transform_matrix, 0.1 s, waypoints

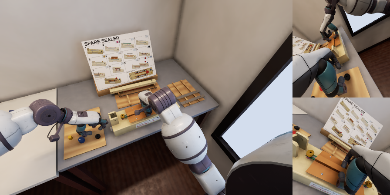R 567 -208 890, 7 0 -100, 99 -7 7, 5, tips 25 39 133, 27 75 135, 9 56 79. L 553 69 876, -1 0 -100, -13 99 0, 16, tips 24 -33 133, 26 -84 135, 9 -54 93. Base. Head -24 48. Camera 154 -32 1496, 61 -27 -75, -41 -91 0
right matrix: 0.074 0.995 0.071 0.567 0.997 -0.074 -0.004 -0.208 0.002 0.071 -0.997 0.890; gripper: 0.005; thumb: 0.025 0.039 0.133; index: 0.027 0.075 0.135; middle: 0.009 0.056 0.079
left matrix: -0.991 -0.134 -0.014 0.553 -0.135 0.991 0.000 0.069 0.014 0.002 -1.000 0.876; gripper: 0.016; thumb: 0.024 -0.033 0.133; index: 0.026 -0.084 0.135; middle: 0.009 -0.054 0.093
base: 0.000 0.000 0.000
head: -0.419 0.845

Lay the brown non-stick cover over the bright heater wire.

right matrix: 0.074 0.996 0.057 0.565 0.997 -0.074 -0.002 -0.209 0.002 0.057 -0.998 0.890; gripper: 0.000; thumb: 0.025 0.045 0.131; index: 0.028 0.068 0.132; middle: 0.009 0.056 0.078
left matrix: -0.993 -0.121 -0.013 0.553 -0.121 0.993 0.000 0.068 0.013 0.002 -1.000 0.876; thumb: 0.024 -0.032 0.133
base: 0.000 0.000 -0.001
